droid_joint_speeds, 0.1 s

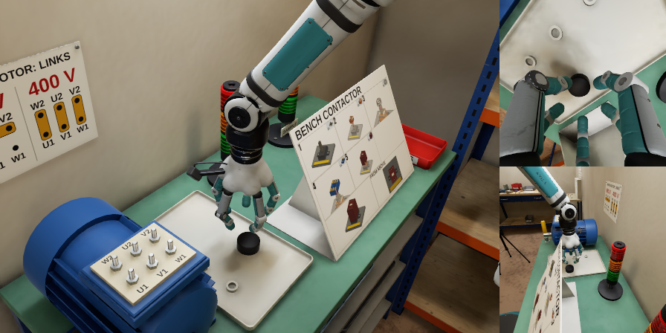R joints -16 52 93 0 35 110, 604 153 95, 0 0 -100, -7 -100 0, 60, tips 0 -38 147, 36 -12 147, 22 30 146, -22 31 147, -36 -12 146. Torso joints 807. Camera 191 695 737, 48 -64 -61, -78 -62 4

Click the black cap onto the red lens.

[-0.02, 0.07, 0.06, -0.02, -0.12, 0.08, 0.62, 0.000, 0.000, 0.000, 0.000, 0.000, 0.000, 0.000, 0.000, 0.000, 0.000, 0.000, 0.000, 0.000, 0.000, 0.000, 0.000]
